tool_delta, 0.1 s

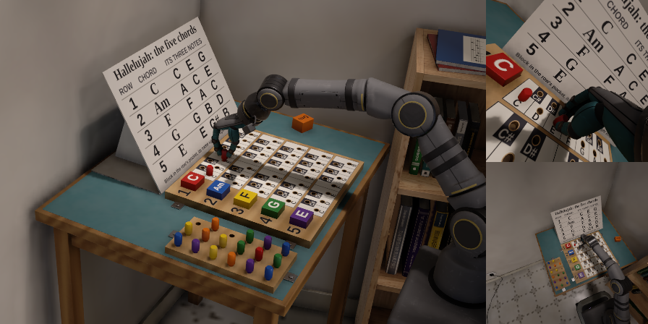R 20 873 1464, -1 100 -1, -84 0 55, 9, tips 12 29 104, 19 50 105, 6 51 105. Base. Camera 918, 4 52 85, 100 -7 0

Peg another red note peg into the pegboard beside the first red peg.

R499500506500502500491t501508498i499495499m500496498 B500500500
